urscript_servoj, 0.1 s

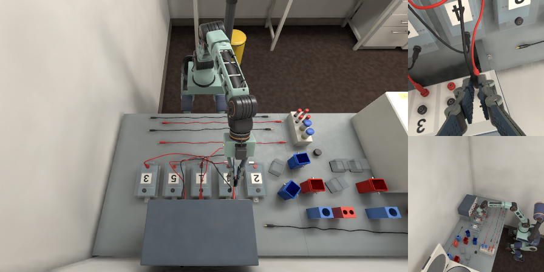R joints -9 30 5 62 -11 54 16, 737 116 215, 56 1 -83, -1 100 0, 10. Torso joints 136. Base. Camera 887 5 889, -44 0 -90, 0 100 0
servoj([-0.1548, 0.5253, 0.0866, 1.0846, -0.1954, 0.9502, 0.2732])
rq_move(237)
set_torso([0.136])
set_base([0.000, 0.000, 0.0000])

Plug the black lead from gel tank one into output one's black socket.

servoj([-0.1577, 0.5793, 0.0817, 1.0153, -0.1988, 0.9570, 0.2715])
rq_move(255)
set_base([0.000, 0.000, -0.0001])
